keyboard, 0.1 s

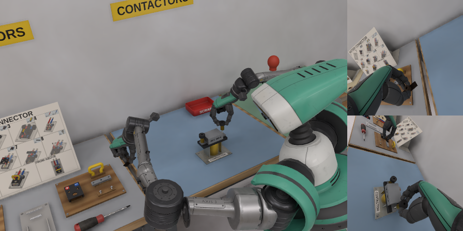R 132 756 1186, -1 100 0, -97 -1 24, 18, tips 15 30 124, 23 62 125, 6 64 125, -10 43 56, -22 42 51. L -240 774 1008, 0 100 0, 77 0 -64, 8, tips 15 -35 124, 23 -58 125, 6 -56 125, -10 -43 56, -22 -42 51. Base. Camera 896, -5 51 86, 100 9 0

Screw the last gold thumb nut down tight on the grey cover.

R> f2 x15 L> x8
